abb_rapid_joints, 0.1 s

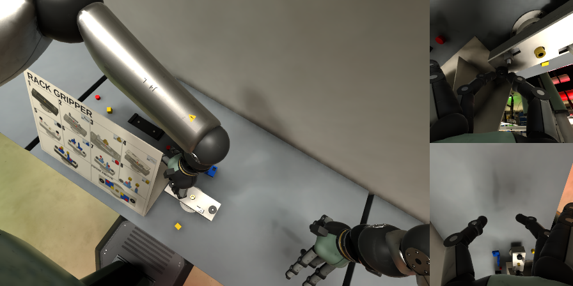R joints 116 76 -125 119 -79 0 -49, 404 -415 1006, -1 0 -100, -100 1 1, 52, tips 0 -35 145, 23 103 129, 0 34 147, -23 103 129. L joints 97 -6 -117 98 -71 21 -119, 348 -16 944, -26 21 -94, -63 -77 0, 18, tips 0 19 145, 23 -103 129, 0 -17 147, -23 -102 130. Torso joints 829. Base. Camera 274 -121 1582, 37 10 -93, 51 -85 11
T_ROB_R: MoveAbsJ [116.0,76.4,-125.1,119.2,-78.9,0.3,-48.5], vmax, fine, tool0;
T_ROB_R: g_MoveTo 51.9;
T_ROB_R: Set_thumb [0.0,-35.5,145.1];
T_ROB_R: Set_index [23.0,102.8,129.1];
T_ROB_R: Set_middle [0.0,34.1,146.6];
T_ROB_R: Set_ring [-23.0,102.7,129.1];
T_ROB_L: MoveAbsJ [97.3,-5.5,-117.0,97.9,-70.9,20.7,-118.8], vmax, fine, tool0;
T_ROB_L: g_MoveTo 18.2;
T_ROB_L: Set_thumb [0.0,19.0,145.0];
T_ROB_L: Set_index [23.0,-102.5,129.3];
T_ROB_L: Set_middle [0.0,-16.9,146.8];
T_ROB_L: Set_ring [-23.0,-101.7,130.1];
Set_torso [828.8];
Set_base [0.0,0.0,0.0];

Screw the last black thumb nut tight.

T_ROB_R: MoveAbsJ [116.0,76.4,-125.1,119.2,-78.9,0.3,-48.6], vmax, fine, tool0;
T_ROB_R: g_MoveTo 51.7;
T_ROB_R: Set_thumb [0.0,-35.5,145.4];
T_ROB_R: Set_index [23.0,102.7,129.2];
T_ROB_R: Set_middle [0.0,33.9,146.7];
T_ROB_R: Set_ring [-23.0,102.7,129.2];
T_ROB_L: MoveAbsJ [98.4,-7.8,-118.1,98.1,-70.9,20.4,-124.1], vmax, fine, tool0;
T_ROB_L: g_MoveTo 13.0;
T_ROB_L: Set_thumb [0.0,16.1,143.4];
T_ROB_L: Set_index [23.0,-102.0,129.6];
T_ROB_L: Set_middle [0.0,-11.9,144.7];
T_ROB_L: Set_ring [-23.0,-101.9,130.2];
Set_base [-0.1,0.2,0.0];
